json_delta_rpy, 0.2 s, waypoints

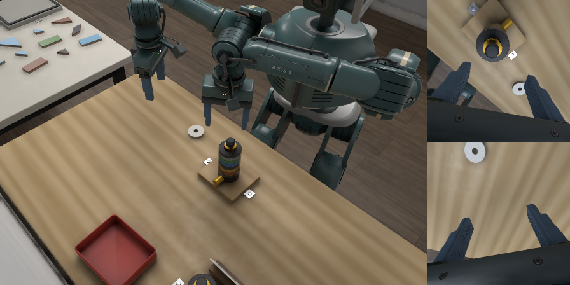R 370 -314 1014, 0 1 -100, 96 30 0, 75. L 388 -88 1013, -1 -1 -100, 39 -92 1, 75. Base. Camera 943 215 1639, -57 -35 -74, -53 85 1

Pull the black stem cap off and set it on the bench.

{"right": {"position": {"x": -0.1, "y": 0.0, "z": -0.2}, "rotation": {"roll": 0.0, "pitch": 0.0, "yaw": -3.2}}, "left": {"position": {"x": 2.0, "y": 3.8, "z": -3.6}, "rotation": {"roll": -0.1, "pitch": 0.0, "yaw": -0.2}}, "base": {"forward": -0.2, "left": 0.1, "turn_left": 0.0}}
